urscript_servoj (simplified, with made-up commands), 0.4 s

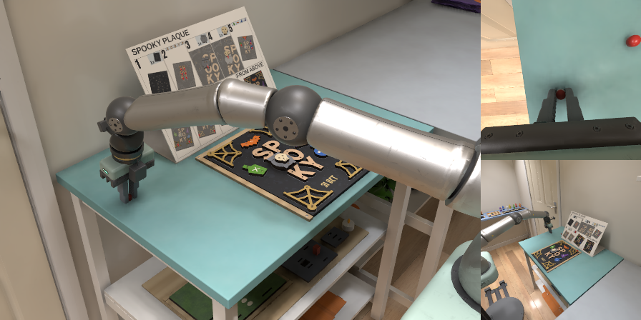R joints -17 73 0 36 -4 61 19, 777 208 815, 18 0 -98, -1 -100 0, 15. Torso joints 491. Base. Camera -39 721 1537, 56 -61 -56, -74 -67 -1
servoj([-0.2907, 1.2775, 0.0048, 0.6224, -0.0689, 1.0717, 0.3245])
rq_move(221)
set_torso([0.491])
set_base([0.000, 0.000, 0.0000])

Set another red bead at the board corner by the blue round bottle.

servoj([-0.2774, 1.1703, 0.0059, 0.7525, -0.0680, 1.0480, 0.3132])
rq_move(255)
